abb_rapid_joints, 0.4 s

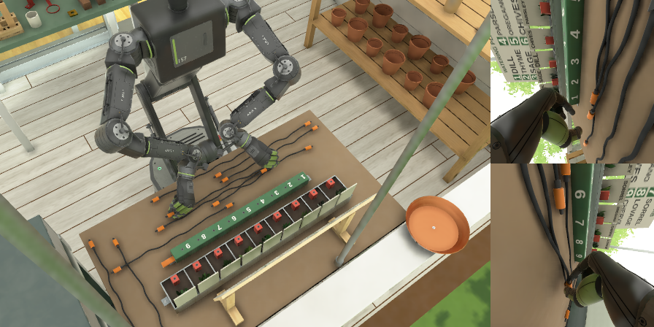R joints 82 36 -129 104 22 -94 76, 474 -327 828, 1 -79 -62, 100 0 2, 2, tips 15 34 124, 16 58 126, 6 45 62, -10 43 56, -22 42 51. L joints 79 5 -118 90 32 -105 70, 493 101 855, 12 78 -61, -99 15 -1, 15, tips 15 -26 124, 15 -67 125, 7 -44 74, -10 -40 66, -21 -39 60. Torso joints 442. Base. Camera 1137 -503 2206, -43 31 -85, 55 83 3
T_ROB_R: MoveAbsJ [82.1,36.1,-128.9,104.3,22.2,-94.3,76.3], vmax, fine, tool0;
T_ROB_R: g_MoveTo 2.4;
T_ROB_R: Set_thumb [15.0,34.0,123.8];
T_ROB_R: Set_index [15.8,57.6,125.5];
T_ROB_R: Set_middle [6.4,45.0,62.0];
T_ROB_R: Set_ring [-10.2,43.3,55.6];
T_ROB_R: Set_little [-22.0,41.6,51.1];
T_ROB_L: MoveAbsJ [78.7,5.4,-117.8,90.4,31.9,-104.6,70.2], vmax, fine, tool0;
T_ROB_L: g_MoveTo 14.7;
T_ROB_L: Set_thumb [15.2,-25.8,124.0];
T_ROB_L: Set_index [15.0,-67.0,125.4];
T_ROB_L: Set_middle [6.6,-44.0,73.9];
T_ROB_L: Set_ring [-9.7,-40.4,66.2];
T_ROB_L: Set_little [-21.4,-38.6,59.6];
Set_torso [442.2];
Set_base [0.0,0.0,0.0];

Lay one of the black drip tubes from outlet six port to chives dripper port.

T_ROB_R: g_MoveTo 0.0;
T_ROB_R: Set_thumb [16.2,45.2,120.5];
T_ROB_R: Set_index [17.9,47.0,121.3];
T_ROB_R: Set_middle [6.4,45.1,62.0];
T_ROB_R: Set_ring [-10.3,43.6,55.2];
T_ROB_R: Set_little [-21.6,41.5,51.4];
T_ROB_L: MoveAbsJ [76.8,5.0,-122.8,91.0,27.5,-99.8,71.4], vmax, fine, tool0;
T_ROB_L: g_MoveTo 14.5;
T_ROB_L: Set_thumb [15.2,-25.9,124.0];
T_ROB_L: Set_index [14.9,-67.1,125.4];
T_ROB_L: Set_middle [6.6,-44.1,74.0];
T_ROB_L: Set_ring [-9.7,-40.4,65.9];
T_ROB_L: Set_little [-21.3,-38.6,59.7];
Set_base [-0.1,-0.1,0.0];
